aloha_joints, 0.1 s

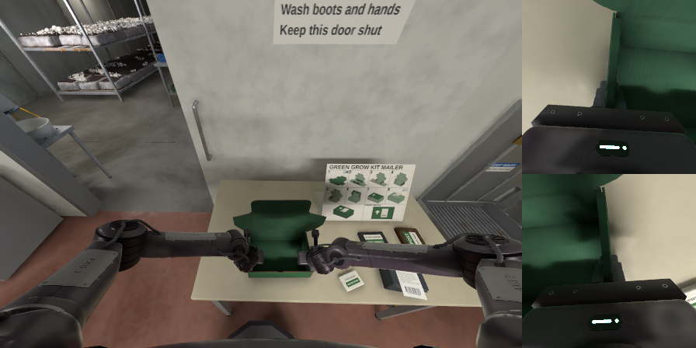R joints 54 47 -110 97 -21 -42 119, 421 -200 28, 38 0 -92, 0 -100 0, 9. L joints 54 21 -107 85 -39 -48 138, 422 45 23, 36 0 -93, 0 -100 0, 9. Torso joints 905. Base. Head 0 45. Camera 138 -3 818, 71 0 -71, 0 -100 0
[0.940, 0.374, -1.870, 1.477, -0.679, -0.835, 2.412, 0.08, 0.945, 0.828, -1.921, 1.688, -0.373, -0.726, 2.072, 0.08, 0.905, 0.000, 0.000, 0.000, -0.002, 0.781]

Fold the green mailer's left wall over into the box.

[0.927, 0.326, -1.859, 1.429, -0.681, -0.844, 2.413, 0.22, 0.954, 0.853, -1.926, 1.681, -0.353, -0.678, 2.046, 0.22, 0.906, 0.000, 0.000, 0.000, -0.001, 0.782]
